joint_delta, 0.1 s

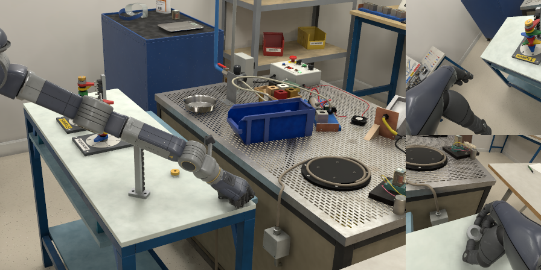R joints 81 61 69 20 -30 -32 -7, 137 -876 -4, 39 -11 -91, -27 -96 0, 17, tips 17 24 106, 17 67 107, 6 44 73, -10 40 65, -21 39 59. L joints 7 105 -81 89 -112 94 -100, 491 -51 342, 0 0 -100, -100 0 0, 96, tips 15 12 123, 21 -106 124, 4 -106 125, -13 -107 122, -28 -104 102. Torso joints 648. Base. Camera -1335 -691 886, 91 -5 -41, -5 -100 2

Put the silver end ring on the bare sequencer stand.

R500500500500500500500484t500505499i500496499m500500497r500500497l501500497 B500500500
